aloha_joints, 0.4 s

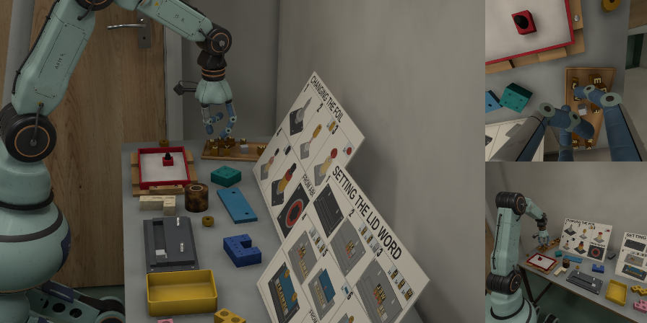R joints -18 10 104 -5 55 -27, 422 130 80, 0 0 -100, 68 73 0, 34, tips 0 29 102, 20 11 147, -20 11 147. Torso joints 136. Base. Camera 183 -1805 901, 15 89 -42, 99 -16 1
[-0.306, 0.172, 1.810, -0.081, 0.963, -0.475, 0.24, 0.000, 0.029, 0.102, 0.020, 0.011, 0.147, -0.020, 0.011, 0.147, 0.136, 0.000, 0.000, 0.000]

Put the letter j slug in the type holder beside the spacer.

[-0.330, 0.213, 1.824, -0.079, 0.910, -0.509, 0.23, 0.000, 0.028, 0.101, 0.020, 0.011, 0.147, -0.020, 0.011, 0.147, 0.136, 0.000, 0.000, 0.000]
